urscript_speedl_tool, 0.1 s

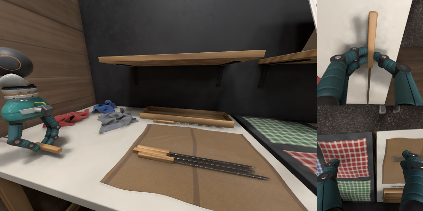R 349 44 78, 0 100 0, -97 0 24, 126, tips 0 -75 146, 12 74 147, -12 74 147. L -367 210 283, -1 100 1, -27 1 -96, 9, tips 0 14 145, 12 -12 146, -12 -12 147. Base. Head 13 17. Camera 249, 0 29 96, 100 0 0

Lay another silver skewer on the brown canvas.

speedl(in_tool([0.000, 0.000, 0.000, 0.00, 0.00, 0.00]), a=5) # right
rq_move(0) # right
set_thumb([0.000, 0.000, 0.000]) # right
set_index([0.000, 0.000, 0.000]) # right
set_middle([0.000, 0.000, 0.000]) # right
speedl(in_tool([0.039, -0.012, -0.064, 0.00, 0.00, 0.00]), a=5) # left
rq_move(255) # left
set_thumb([0.000, 0.000, 0.000]) # left
set_index([0.000, 0.000, 0.000]) # left
set_middle([0.000, 0.000, 0.000]) # left
set_base([0.000, 0.000, 0.00])
set_head([0.00, 0.00])
